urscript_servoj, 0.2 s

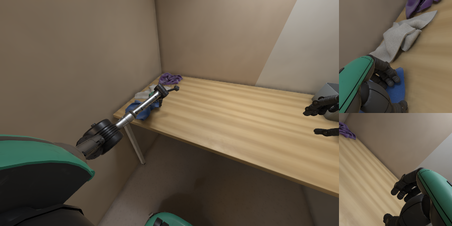R joints 101 88 -88 134 60 -39 39, 493 -218 265, 40 16 -90, 84 34 43, 36, tips 15 21 124, 21 72 125, 4 72 125, -13 73 121, -27 75 109. L joints 51 31 -33 65 1 -74 67, 668 409 32, 11 14 -98, -63 -76 -18, 36, tips 15 -21 124, 21 -72 126, 4 -72 125, -12 -73 122, -27 -75 109. Torso joints 248. Base. Head 26 35. Camera 132 38 507, 66 35 -66, 43 -90 -5
servoj([1.7646, 1.5359, -1.5374, 2.3307, 1.0528, -0.6844, 0.6758]) # right
rq_move(158) # right
set_thumb([0.015, 0.021, 0.124]) # right
set_index([0.021, 0.072, 0.125]) # right
set_middle([0.004, 0.072, 0.125]) # right
set_ring([-0.013, 0.073, 0.121]) # right
set_little([-0.027, 0.075, 0.109]) # right
servoj([0.8942, 0.5464, -0.5830, 1.1322, 0.0192, -1.2844, 1.1680]) # left
rq_move(160) # left
set_thumb([0.015, -0.021, 0.124]) # left
set_index([0.021, -0.072, 0.126]) # left
set_middle([0.004, -0.072, 0.125]) # left
set_ring([-0.012, -0.073, 0.122]) # left
set_little([-0.027, -0.075, 0.109]) # left
set_torso([0.248])
set_base([0.000, 0.000, 0.0000])
set_head([0.4499, 0.6188])

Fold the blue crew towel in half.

rq_move(159) # right
set_index([0.021, 0.073, 0.125]) # right
servoj([0.9055, 0.5426, -0.5735, 1.1107, 0.0432, -1.2827, 1.1452]) # left
rq_move(161) # left
set_thumb([0.015, -0.022, 0.124]) # left
set_index([0.021, -0.072, 0.125]) # left
set_ring([-0.012, -0.072, 0.122]) # left
set_base([0.000, 0.000, -0.0003])
